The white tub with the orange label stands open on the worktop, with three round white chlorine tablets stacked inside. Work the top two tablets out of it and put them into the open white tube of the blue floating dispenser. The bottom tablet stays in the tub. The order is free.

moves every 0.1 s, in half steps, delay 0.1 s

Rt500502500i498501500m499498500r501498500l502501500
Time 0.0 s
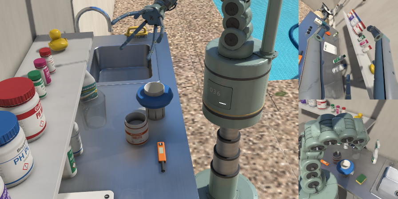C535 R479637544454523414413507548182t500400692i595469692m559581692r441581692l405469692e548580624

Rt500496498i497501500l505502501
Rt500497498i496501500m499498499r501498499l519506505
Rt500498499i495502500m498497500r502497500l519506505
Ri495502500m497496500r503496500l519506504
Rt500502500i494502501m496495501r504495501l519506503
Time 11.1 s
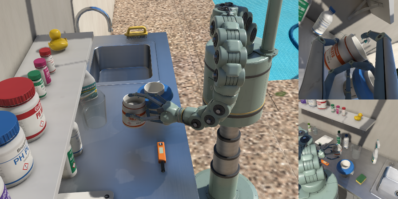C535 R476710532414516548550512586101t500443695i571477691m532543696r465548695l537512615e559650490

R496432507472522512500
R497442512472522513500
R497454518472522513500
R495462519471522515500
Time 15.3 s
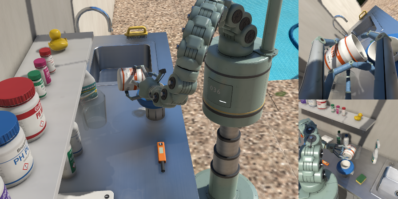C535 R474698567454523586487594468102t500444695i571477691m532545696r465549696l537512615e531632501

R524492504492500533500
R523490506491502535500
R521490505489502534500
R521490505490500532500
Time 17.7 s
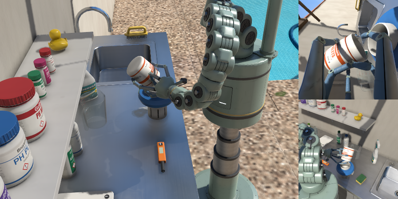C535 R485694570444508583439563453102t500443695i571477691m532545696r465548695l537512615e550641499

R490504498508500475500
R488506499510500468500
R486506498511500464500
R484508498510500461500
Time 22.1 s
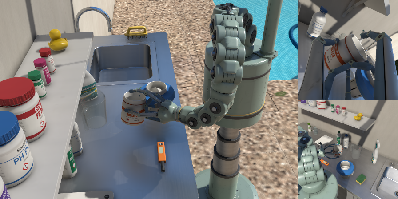C535 R475716534416516551554518583102t500443695i571477691m532544696r465548695l537512615e556653490

R501600494523482491500
R501562496514488493500
R500520500
hold
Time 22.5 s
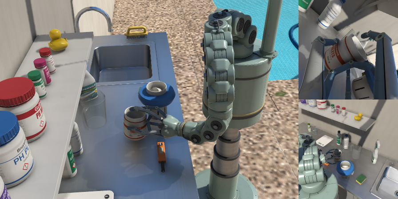C535 R475729532412513546547506588102t500443695i571477691m532544696r465548695l537512615e553667492

hold
R500500500
R500504500
R498522500
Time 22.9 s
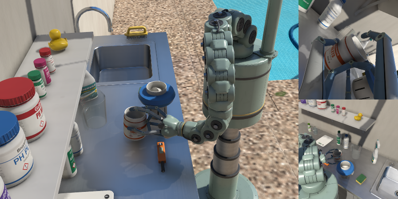C535 R475729532412514546547506588102t500443695i571477691m532544696r465548695l537512615e553668492

R498540501
R497538503
R500524502
hold
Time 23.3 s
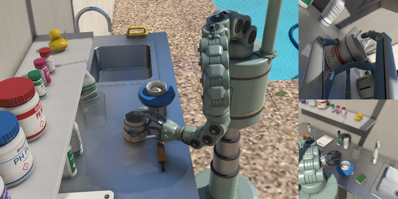C535 R475736533412513546547506588102t500443695i571477691m532544696r465548695l537512615e551673494

R500506498
R500506498
hold
hold
Rt500479498i505499501m510514499r490514499
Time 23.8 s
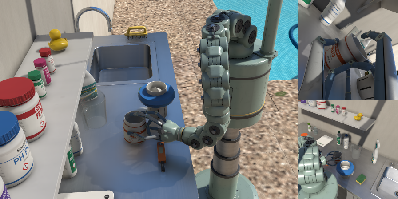C535 R475736533412513546547506588102t500443695i571477691m532545696r465548695l537512615e550674494

Rm512516499r489516499
Rt500479497i503499500r489516498
Rt500480496m511515497r490514497
Rt500489498m509513498r494509498
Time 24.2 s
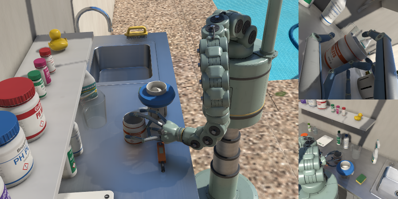C535 R475737533412514546547506588143t500420693i575476692m544560695r454564694l537512615e551675494

Rt500498499m508511497r497504498
Rt500506500
hold
Rt500503501
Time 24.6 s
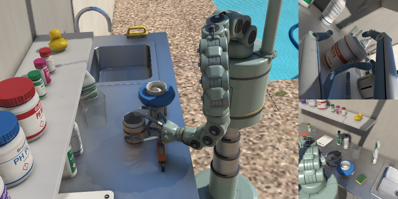C535 R475737533412514546547506588162t500416691i575476691m553573692r449570692l537512615e551674494

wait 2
R517496490t500499500
R535488482
R546472475
R545456476499500498500
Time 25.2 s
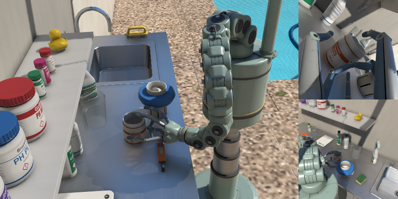C535 R478736531412514546547506588162t500416692i575476691m553573691r449570692l537512615e554673493

R533438484496500491500
R517422490492502483500
R503418497489502479500
R498420501488502474500
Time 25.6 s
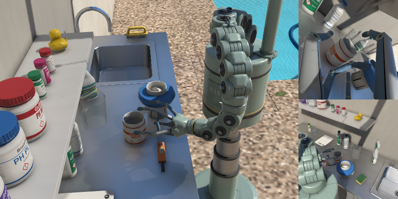C535 R485724527413521544546506588162t500416692i575476691m553573691r449570692l537512615e567657489

R497426505484504473500
R494432509482506473500
R495446513478516482500
R494462515470530496500
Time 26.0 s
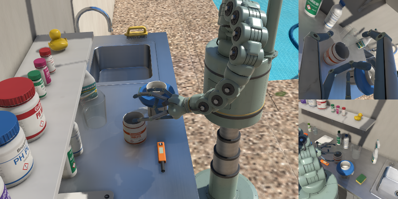C535 R485709528420542542549507587162t500416692i575476691m553573691r449570692l537512615e570629492

R493476521467542506500
R494482523466546510500
R496488526468546512500
R498490524468546512500
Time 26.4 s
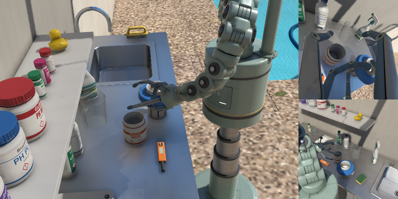C535 R485703533433554552572529563162t500416692i575476691m553573691r449570692l537512615e557612496

R499492527470548511500
R499492529471548509500
R501494527471548509500
R502494525470548511500
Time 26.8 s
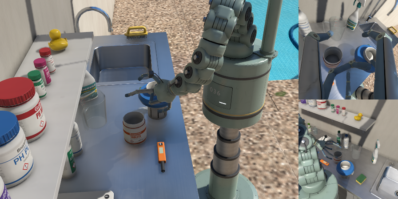C535 R485702539447561559584543532162t500416692i575476691m553573691r449570692l537512615e548607499

R502494525472548512500
R501494527475548510500
R503496528475550510500
R503498528475550510500
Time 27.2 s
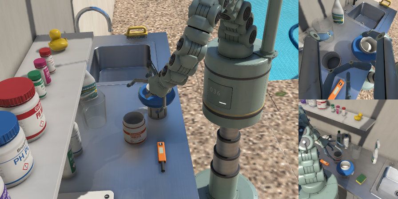C535 R487701544463570561585552491162t500416692i575476691m553573691r449570692l537512615e537600506

R504498526475550510500
R502498523477550511500
R500496523479550511500
R500498523479552509500
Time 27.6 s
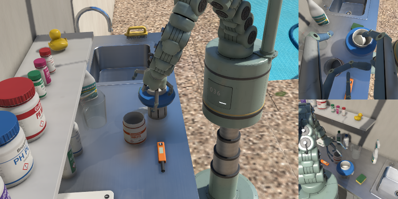C535 R488701549480579558570553452162t500416692i575476691m553573691r449570692l537512615e527594516

R500498525479552509500
R500498525479552511500
R500496525481552512500
R500498525481552510500
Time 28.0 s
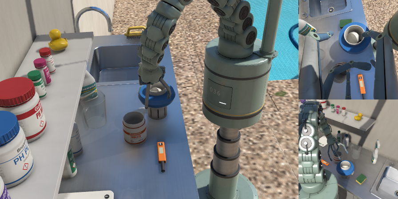C535 R490701554495587549541547422162t500416692i575476691m553573691r449570692l537512615e518589529

R498498524483552508500
R498498524483554508500
R499498527483554508500
R499498529485554509500
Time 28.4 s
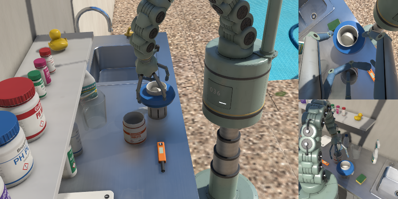C535 R490701559507593536499536407162t500416692i575476691m553573691r449570692l537512615e511585546

R499498529487554509500
R499498527488554507500e491488560
R499498529488556507500e492490562
R500500531488556505500e493492566
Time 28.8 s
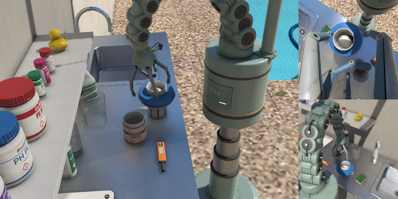C535 R490701563512596523465526410162t500416692i575476691m553573691r449570692l537512615e509583556

R502500532488556505500e497494567
R500500533488554505500
R500500533490554506500
R502502532491556504500
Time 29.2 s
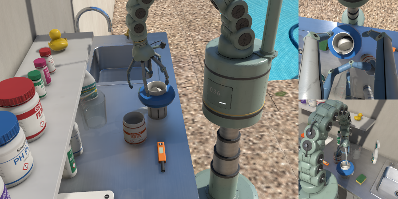C535 R490701570515599507427516434162t500416692i575476691m553573691r449570692l537512615e509581574

R502502532491556502500
R504502532489556501500
R504500532491556502500
R504500532491556502500
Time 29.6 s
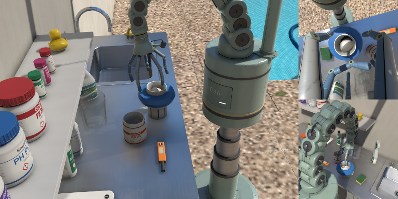C535 R491702575514599496408511464162t500416692i575476691m553573691r449570692l537512615e510581585

R503502530491556502500
R505504530491556502500
R509504529490554499500
R511504530490554499500
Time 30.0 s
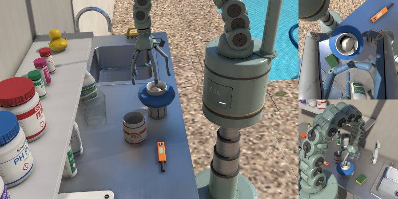C535 R491702582507598483401509509162t500416692i575476691m553573691r449570692l537512615e515581600

R505502522492544498500
R501500511496522499500
hold
hold
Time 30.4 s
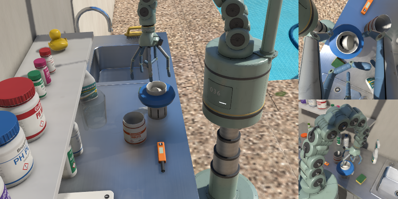C535 R492702585503597477406511533162t500416692i575476691m553573691r449570692l537512615e518582606

hold
Rt500513502i490503501m499499501
hold
Rt500513501i490503501
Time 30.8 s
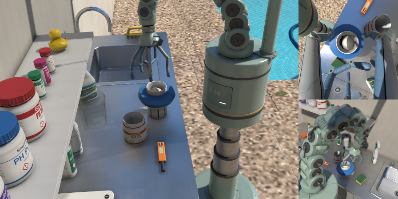C535 R492702585503597477406511533156t500424693i570477692m553573692r449570692l537512615e518582606

Rt500513501i490503501m501501501
Rt500513501i490503501
Rt500513500i490503500m501502500
Rt500513500i490503500m502503500
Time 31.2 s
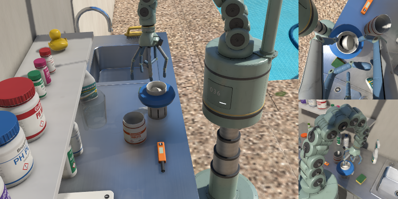C535 R492702585503597477406511532144t500443694i556482693m554574693r449570692l537512615e518582606

Rt500513499i490503499m502503499
Rt500513499i490503500m502503500
Rt500511498i491503499m502503499
Rt500509498i493502499m502503499
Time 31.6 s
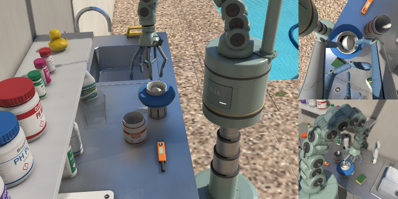C535 R492702585503597477406511532136t500460693i543486692m557578692r449570692l537512615e518582606

Rm502503499
hold
Rt500494500i504499500
hold
hold
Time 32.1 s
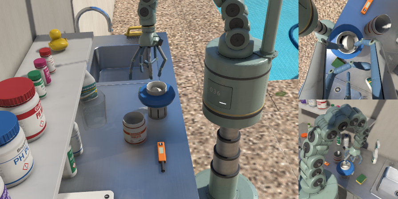C535 R492702585503597477406511532136t500464692i540487692m559581691r449570692l537512615e518582606

hold
hold
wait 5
R503522497503502495500
R504542493506504491500
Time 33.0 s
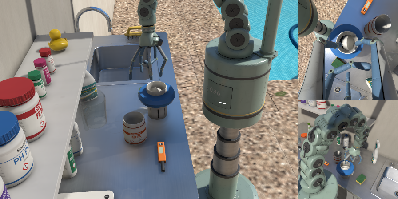C535 R492703585503597477406511533140t500459692i543486692m559581691r449570692l537512615e518582606

R503550488507504489500
R502544490506502493500
R501538496503502497500
R500532500
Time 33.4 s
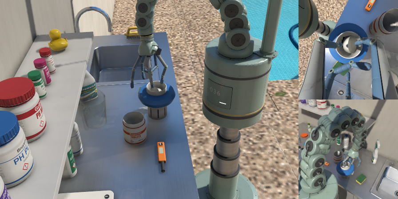C535 R493714583510598481408516535140t500459692i543486692m559581691r449570692l537512615e509590600

R500526502
R501520502
R504516501
R504514501
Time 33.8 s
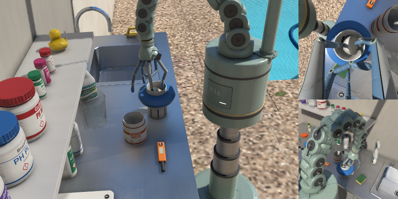C535 R493718584510598481408516536140t500459692i543486692m559581691r449570692l537512615e507593601

R502514500
R500512500
R500512500
R500510500
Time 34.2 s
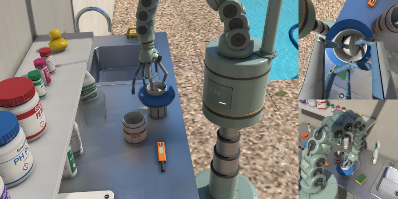C535 R494721584510598481408516536140t500459692i543486692m559581691r449570692l537512615e506595602

R498510500
R496510499
hold
Ri502499500
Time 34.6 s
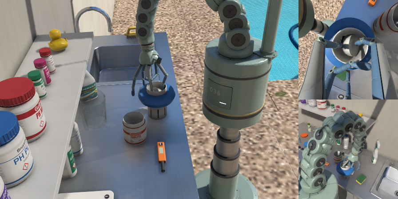C535 R493723584510598481408516536140t500459692i542486691m559581691r449570692l537512615e505597602

R500500500502500500500i504499500
Ri505498500
Ri505498500
R500502498t500503501i497501501
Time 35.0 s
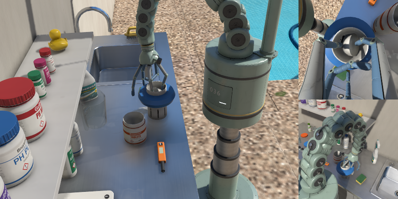C535 R493723584509598482408515536140t500459692i544486691m559581691r449570692l537512615e505597601

Ri497501501
Rt500503501
Rt500503501
Rt500504501
Rt500505500
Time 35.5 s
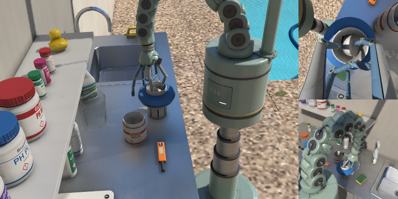C535 R493723584509598482408516536137t500463693i541487692m559581691r449570692l537512615e505597601

Rt500506499
Rt500507499
Rt500506500
Rt500505500
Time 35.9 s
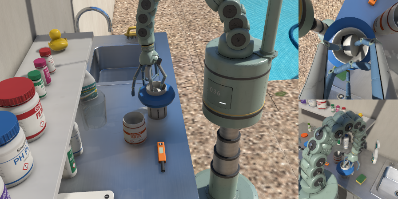C535 R493723584509598482408516536132t500471693i541487692m559581691r449570692l537512615e505597601

Rt500505500i499500501
Rt500506499i498501501
Rt500507499
R500498500t500507498
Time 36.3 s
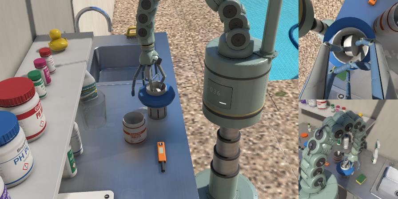C535 R493723584509598482408515536128t500476693i542486693m559581691r449570692l537512615e505597601

R500496500t500507498
R502492500t500507498
R502490500i498501500
R501488502t500502501i498501501
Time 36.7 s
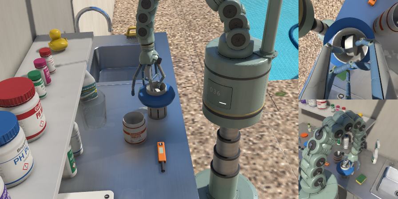C535 R493722584509598482408515536122t500485691i541487694m559581691r449570692l537512615e505596601

R501488502t500500501
R501486502t500499501
R502484500t500497500
R502484500t500496500
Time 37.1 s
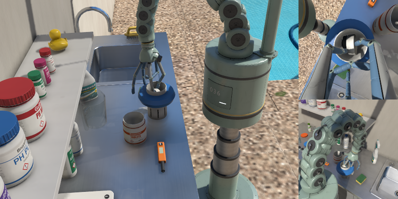C535 R494719584509598482408515536122t500485692i541487695m559581691r449570692l537512615e507593601

Rt500499500
Ri499500501
Ri499500501
Rt500501500i498501501
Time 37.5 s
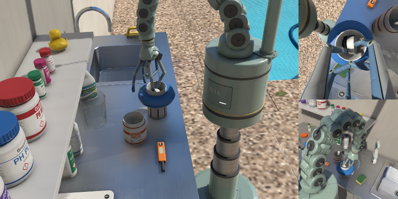C535 R494718584509598482408515536123t500484692i540487695m559581691r449570692l537512615e508592601

hold
Ri504499500
hold
Ri504499499
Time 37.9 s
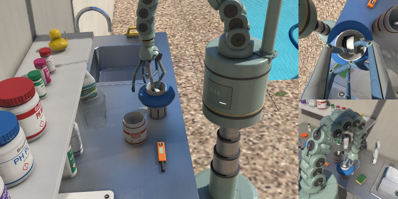C535 R494718584509598482408516536123t500484692i542486696m559581691r449570692l537512615e508592601

Ri503499499
hold
Ri503499499
hold
Ri503499499
Ri501500499
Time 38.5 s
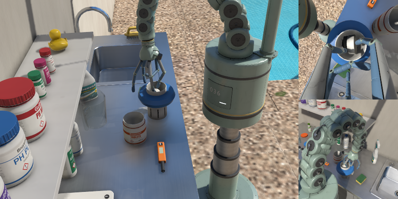C535 R494718584509598482408516536123t500484692i548485694m559581691r449570692l537512615e508592601

hold
Ri499500499
Ri499500499
Ri499500499
Ri497501499
R502498499498508501500
R506496500495518505500
R510496501492522506500
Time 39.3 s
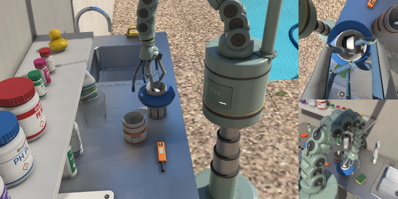C535 R494717584509598481409515538123t500484692i544486692m559581691r449570692l537512615e508592602

R510500501492522506500
R511504499492522506500
R509504498492524506500
R513504499493524504500
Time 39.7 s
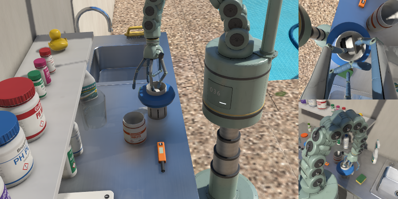C535 R496717583499597474416513553123t500484692i544486692m559581691r449570692l537512615e516592610

R511504499493522504500
R508502500492522506500
R511502499492520506500
R509506498495516505500
